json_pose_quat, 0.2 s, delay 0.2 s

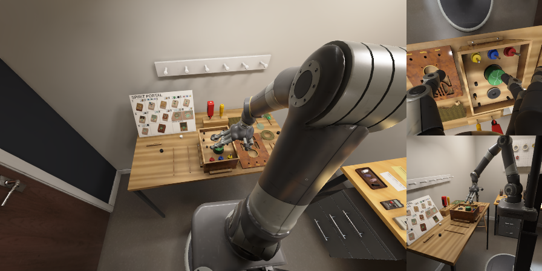R 454 -62 175, 1 13 -99, 13 98 13, 127, tips 0 -78 176, 30 125 157, 0 73 178, -30 122 160. Base. Head -5 50. Camera 16 150 823, 63 -6 -77, -9 -100 0
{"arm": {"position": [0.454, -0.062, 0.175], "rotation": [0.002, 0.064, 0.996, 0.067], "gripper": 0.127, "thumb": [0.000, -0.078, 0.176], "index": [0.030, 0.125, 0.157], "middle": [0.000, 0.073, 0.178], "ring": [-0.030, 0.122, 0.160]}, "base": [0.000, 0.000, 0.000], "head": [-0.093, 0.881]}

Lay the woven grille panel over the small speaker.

{"arm": {"position": [0.480, -0.076, 0.174], "rotation": [0.007, 0.155, 0.986, 0.062], "gripper": 0.100, "thumb": [0.000, -0.067, 0.176], "middle": [0.000, 0.054, 0.178], "ring": [-0.030, 0.125, 0.157]}, "head": [-0.094, 0.881]}
